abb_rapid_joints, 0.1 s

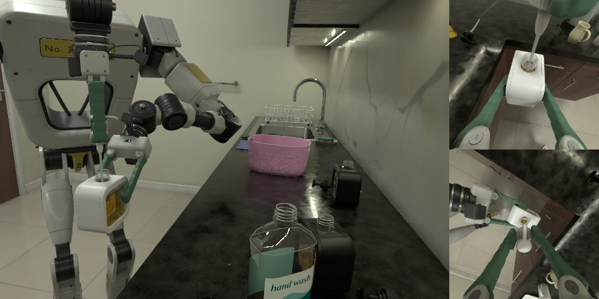R joints 152 1 -123 88 -58 36 -86, 571 -41 238, 0 1 -100, 99 -11 0, 33. L joints 68 27 -63 119 -37 -56 -103, 553 -23 93, 60 -54 -59, -67 -74 0, 61. Torso joints 463. Camera 1224 -166 366, -80 54 -24, 55 83 3
T_ROB_R: MoveAbsJ [151.8,0.8,-123.1,88.0,-58.2,35.8,-86.2], vmax, fine, tool0;
T_ROB_R: g_MoveTo 32.7;
T_ROB_L: MoveAbsJ [67.9,27.0,-62.8,119.3,-36.7,-55.8,-102.8], vmax, fine, tool0;
T_ROB_L: g_MoveTo 61.5;
Set_torso [463.3];

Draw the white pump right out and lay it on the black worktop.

T_ROB_R: MoveAbsJ [153.2,1.3,-120.0,86.2,-63.3,38.1,-89.2], vmax, fine, tool0;
T_ROB_R: g_MoveTo 0.3;
T_ROB_L: MoveAbsJ [67.8,27.1,-62.7,119.6,-36.5,-55.9,-102.9], vmax, fine, tool0;
T_ROB_L: g_MoveTo 52.1;
